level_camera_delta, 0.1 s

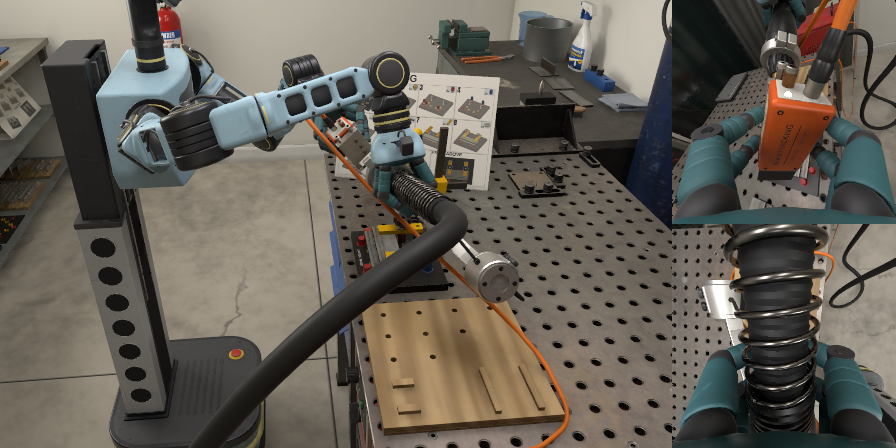R 112 501 848, 18 93 -33, -98 13 -18, 0, tips 18 -8 125, 19 3 125, -19 4 124, -19 -8 127. L 25 504 1133, 48 42 -77, -86 41 -31, 44, tips 17 35 131, 19 -25 129, -19 -32 131, -19 29 131. Base. Camera 777, -1 53 85, 100 1 0

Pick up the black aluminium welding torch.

R496484504493499497500t500510495i500481486m500481487r500519487 L504514501484507523485t502467489i499536484m500546479r499460481
